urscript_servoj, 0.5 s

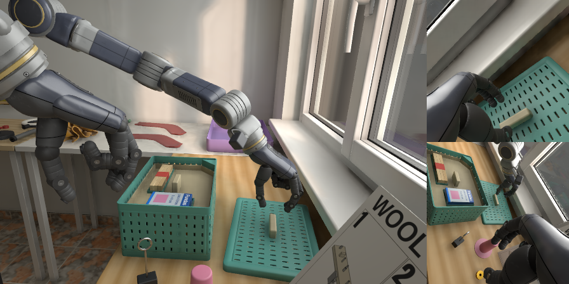R joints 78 55 -74 119 73 -82 -14, 402 -220 253, 0 0 -100, 71 71 0, 38, tips 15 20 124, 24 73 126, 7 73 125, -10 40 66, -22 39 60. L joints 9 64 -84 46 42 -47 44, 676 47 86, 0 0 -100, -99 12 0, 39, tips 15 -20 124, 24 -73 125, 6 -74 126, -10 -40 66, -21 -39 60. Torso joints 647. Base. Camera 560 -505 403, -5 95 -30, 100 6 2
servoj([1.3662, 0.9618, -1.2962, 2.0771, 1.2762, -1.4379, -0.2448]) # right
rq_move(155) # right
set_thumb([0.015, 0.020, 0.124]) # right
set_index([0.024, 0.073, 0.126]) # right
set_middle([0.007, 0.073, 0.125]) # right
set_ring([-0.010, 0.040, 0.066]) # right
set_little([-0.022, 0.039, 0.060]) # right
servoj([0.1580, 1.1239, -1.4625, 0.8005, 0.7270, -0.8141, 0.7614]) # left
rq_move(152) # left
set_thumb([0.015, -0.020, 0.124]) # left
set_index([0.024, -0.073, 0.125]) # left
set_middle([0.006, -0.074, 0.126]) # left
set_ring([-0.010, -0.040, 0.066]) # left
set_little([-0.021, -0.039, 0.060]) # left
set_torso([0.647])
set_base([0.000, 0.000, 0.0000])

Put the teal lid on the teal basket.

set_little([-0.021, 0.039, 0.060]) # right
servoj([0.1164, 1.0779, -1.4561, 0.7066, 0.7088, -0.7377, 0.7513]) # left
rq_move(170) # left
set_thumb([0.015, -0.025, 0.124]) # left
set_index([0.024, -0.071, 0.125]) # left
set_middle([0.006, -0.071, 0.125]) # left
set_base([0.000, 0.000, -0.0002])
